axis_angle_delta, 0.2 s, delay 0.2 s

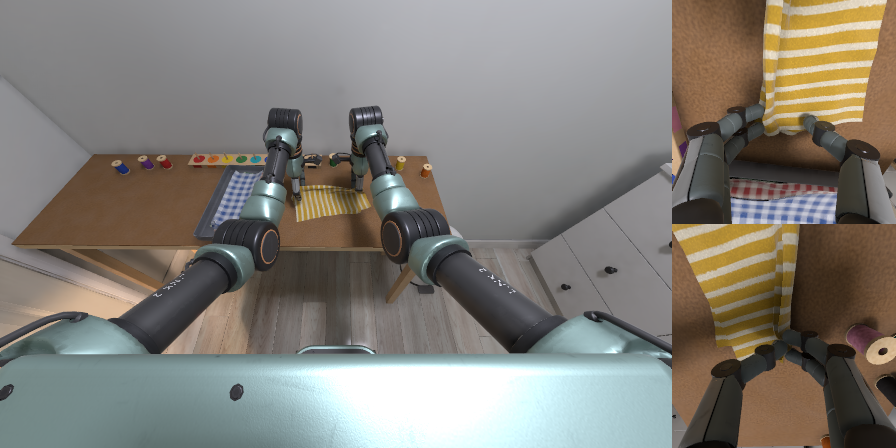R 646 -72 34, 0 1 -100, 100 2 0, 0, tips 0 -5 142, 12 7 145, -12 8 145. L 636 122 32, -2 0 -100, -100 -6 2, 43, tips 0 31 146, 12 -30 147, -12 -30 147. Base. Head 0 56. Camera 126 0 590, 56 0 -83, 0 -100 0

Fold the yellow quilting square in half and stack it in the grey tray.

right position: 0.0 0.0 0.0; thumb: 0.0 1.5 -0.8; index: 0.0 -1.4 -0.7; middle: 0.0 -1.4 -0.6
left position: 0.1 0.0 -0.6; rotation: -0.02 -1.00 -0.08 0.4; gripper: 4.4; thumb: 0.0 0.0 0.0; index: 0.0 0.0 0.0; middle: 0.0 0.0 0.0
base: 0.0 0.0 0.0
